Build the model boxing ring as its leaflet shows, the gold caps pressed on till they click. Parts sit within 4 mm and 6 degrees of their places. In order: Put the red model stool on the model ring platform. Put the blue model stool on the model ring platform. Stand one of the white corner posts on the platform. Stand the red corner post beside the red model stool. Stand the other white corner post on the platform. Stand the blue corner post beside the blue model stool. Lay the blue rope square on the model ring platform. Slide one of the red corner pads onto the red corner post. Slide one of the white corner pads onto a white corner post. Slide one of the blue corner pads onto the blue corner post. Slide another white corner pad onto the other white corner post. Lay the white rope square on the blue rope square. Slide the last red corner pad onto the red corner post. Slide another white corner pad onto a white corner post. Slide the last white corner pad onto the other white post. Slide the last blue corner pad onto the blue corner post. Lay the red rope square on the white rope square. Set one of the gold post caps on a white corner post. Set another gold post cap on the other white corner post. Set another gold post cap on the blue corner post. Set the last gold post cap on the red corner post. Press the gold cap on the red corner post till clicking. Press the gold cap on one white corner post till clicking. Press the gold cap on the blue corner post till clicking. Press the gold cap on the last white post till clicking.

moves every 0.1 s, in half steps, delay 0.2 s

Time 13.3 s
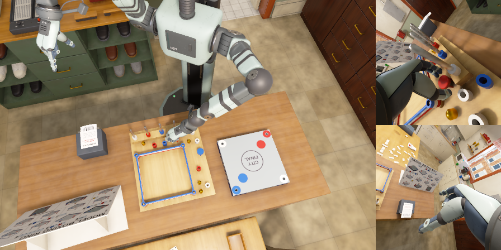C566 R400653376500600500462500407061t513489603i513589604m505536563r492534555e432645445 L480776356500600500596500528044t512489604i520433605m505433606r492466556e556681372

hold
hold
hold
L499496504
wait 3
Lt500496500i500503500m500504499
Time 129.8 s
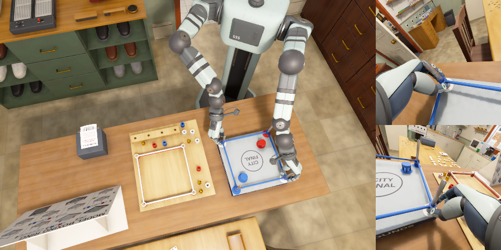C566 R533770349541588476447501415005t513528604i513552605m505538553r492537547e487696429 L600769308483595472415500553013t512473604i520447605m505448605r491464547e588682393

Lt501495498
R500498502t501504499i500497499 Lt500498499i500502499m500502499
Rt499500500i500501500 L498498502t500500501i500499500m500499500
Rt500499500 Lt500501500
Rt500499500 Li500499500m500499500
R498498502t500499500i500501500 Lt500501500i500499500m500499500
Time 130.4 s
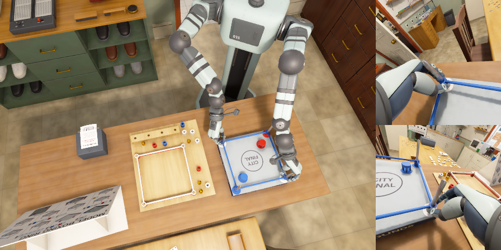C566 R533770349541588476447502415006t512527604i513554605m505538553r492537547e487696429 L600769308483595473415500553015t512474605i520446605m505447605r491464547e588682393

Rt501498500 Lt500502500i500498500m500498500
R498496502t501493500i500506500m500500501r500500501 L501496504t500506500i500495500m500494500r500500501
Rt501492500i500507500m500499504r500499504 L501494504t500509500i500492500m500491500r500501504
R501488504t500493500i500505500m500498506r500497505 L500486502i500494500m500493500
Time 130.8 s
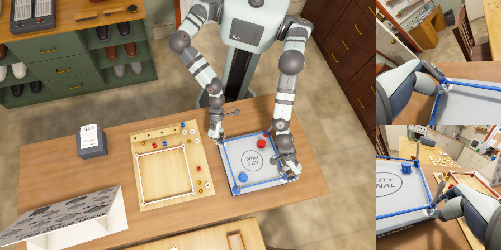C566 R533770349541588476447502415008t513525604i513555605m505538553r492537547e487696429 L600769308483595473415500553018t512475604i520444605m505445605r491464547e588682393

R501478504m500499506r500498506 L500476502i500497500r500501504
R501456504m500500505r500499505e495488505 L500452502r500501504
R501434504m500500504r500500503e494472511 L501426504r500501504
R499414504 L499408504r500501503
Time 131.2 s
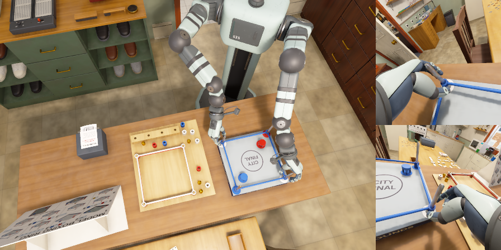C566 R533767349541588476447501415018t513518604i513561605m505536559r492534553e487695430 L600766308483595473415500553033t512483604i520438605m505438605r491465551e588680393

R496402503 L499404504r500501502
R489408508500498500500r500500501 L500420502
R476426515503498504500 L500446502
R458448524505496507500 L500472502
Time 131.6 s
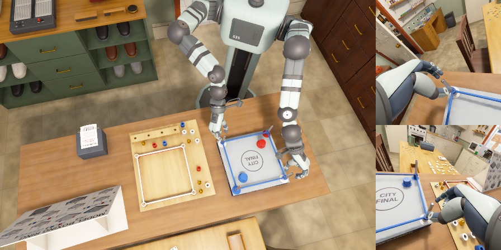C566 R533747350541588476447501415018t513518604i513561605m505536562r492534555e485683434 L600746308483595472415500553033t512484604i520438605m505438605r492466555e589669400

R441468532506496511500 L498488500
R424482541509494517500 L498496502
R414490551512490522500e458482538
R406494554513488528500e461484540
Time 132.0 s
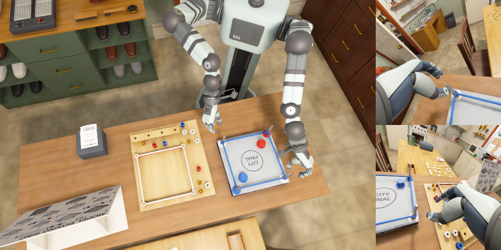C566 R523740355536591480449501414018t513518604i513561605m505536562r492534556e481678439 L600743308483595473415500553033t512484604i520438605m505438605r492466555e590667401

R406494554514488530500e467484541
R406494552514490530500e471484540
R406494552513490528500
R412496551511492524500
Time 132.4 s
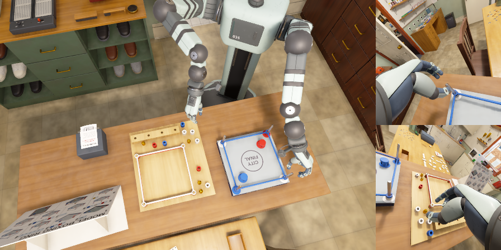C566 R503739366519598491456500410018t513518604i513561605m505536562r492534556e473674448 L600743308483595472415500553033t512484604i520438605m505438605r492466555e589667401

R423496547508492519500
R440496536507494513500
R460498524503498507500
R480498514501500504500
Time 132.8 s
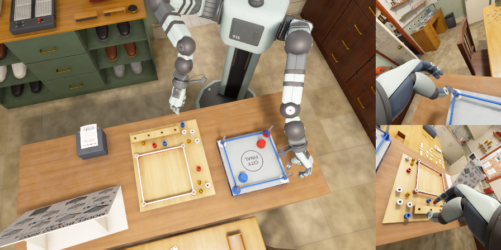C566 R483738376502600499462500407018t513518604i513561605m505536562r492534556e465671459 L599743308483595472415500553033t512484604i520438605m505438605r492466555e589667401

R495498505
R500498502500500502500
hold
hold
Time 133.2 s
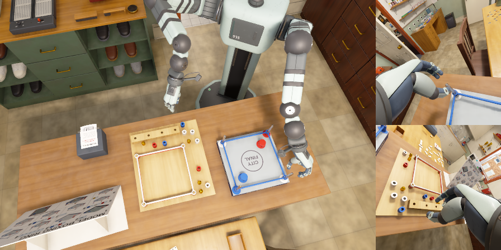C566 R480738378500600500462500407018t513518604i513561605m505536562r492534556e464671461 L600743308483595472415500553033t512484604i520438605m505438605r492466555e589667401

B502497500
B507490500
B514479501
B521469501
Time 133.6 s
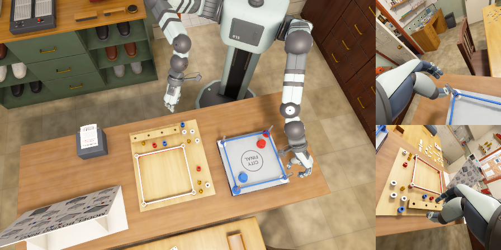C566 R480737377499600500462499407018t513518604i513561605m505536562r492534556e463670460 L599743308483595472415500553033t512484604i520438605m505438605r492466555e588667400

B527460501
B531453500
B535448501
B537445501
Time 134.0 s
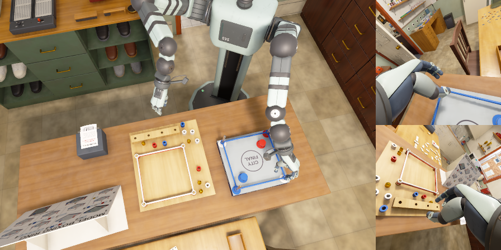C566 R460738373500600500462500407018t513518604i513561605m505536562r492534556e444671456 L580743304483595472415500553033t512484604i520438605m505438605r492466555e569668396

B537445501
B536446501
B534450501
B530454501
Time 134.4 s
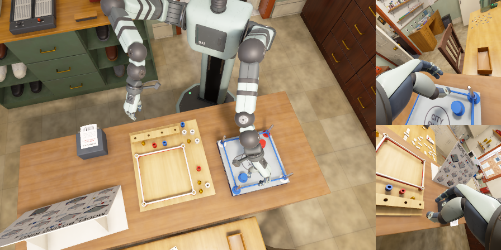C566 R437738368500600500463500407018t513518604i513561605m505536562r492534556e424670452 L556743299483595472415500553033t512484604i520438605m505438605r492466555e549667392

B525462501
B520470501
B513480500
B506491500
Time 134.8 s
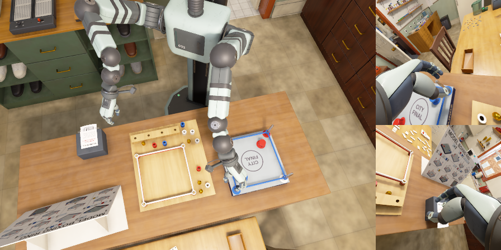C566 R413738363500600500463500407018t513518604i513561605m505536562r492534556e398670446 L533742294484595472415501553033t512484604i520438605m505438605r492466555e523667387

hold
hold
hold
hold
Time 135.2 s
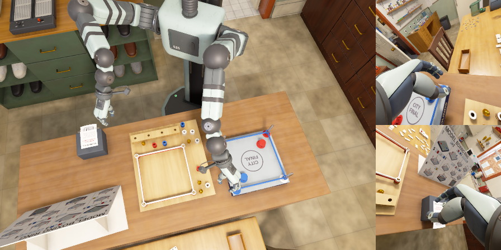C566 R412738362500600500463500407018t513518604i513561605m505536562r492534556e395670445 L532743294483595472415500553033t512484604i520438605m505438605r492466555e521667386

L494500501500500498500
hold
hold
hold
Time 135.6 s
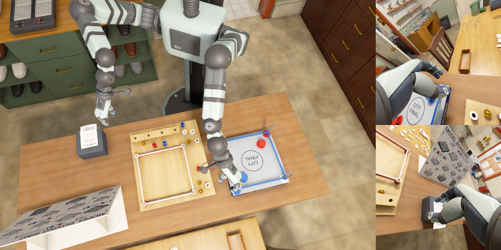C566 R412738362500600500463500407018t513518604i513561605m505536562r492534556e395670445 L531743293484595472415501553033t512484604i520438605m505438605r492466555e521667386

L496498511502502500500
L485500519504506497500
L469498530507514495500
L459498540511520492500
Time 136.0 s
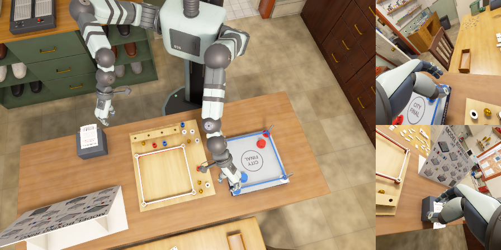C566 R412738362500600500463500407018t513518604i513561605m505536562r492534556e395670445 L531743295484595473415501553033t512484604i520438605m505438605r492466555e520667386

L454506545515524491500
L456518545514528489500
L459538542514528487500
L461558540514526487500
